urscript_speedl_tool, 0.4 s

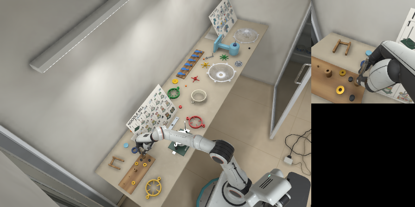R -326 1442 640, -21 93 -31, -83 0 56, 0, tips 20 54 176, 25 80 178, 8 62 96, -14 58 85, -30 58 77. Base. Camera 1527, -13 80 59, 99 16 0

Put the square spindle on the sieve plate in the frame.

speedl(in_tool([0.020, -0.005, -0.045, 0.00, 0.00, 0.00]), a=5)
rq_move(255)
set_thumb([0.000, 0.000, 0.000])
set_index([-0.005, -0.001, 0.001])
set_middle([0.003, 0.003, -0.009])
set_ring([0.000, 0.002, -0.009])
set_little([-0.002, 0.003, -0.007])
set_base([0.000, 0.000, 0.000])
